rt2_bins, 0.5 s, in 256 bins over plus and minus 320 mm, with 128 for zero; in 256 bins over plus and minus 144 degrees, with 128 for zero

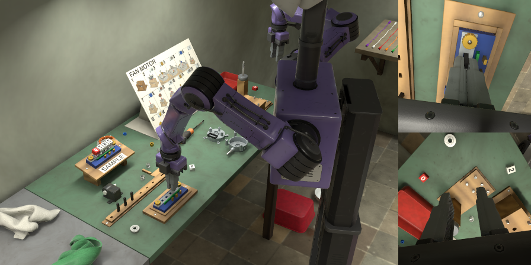R 126 -705 1041, 0 0 -100, -56 83 0, 32. L 448 23 877, 0 0 -100, -90 44 0, 5. Base. Camera 159 1236 1916, 13 -82 -55, -99 -15 -1

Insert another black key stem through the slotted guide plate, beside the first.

0 128 128 128 128 128 128 168 128 128 131 128 128 128 203 128 128 128
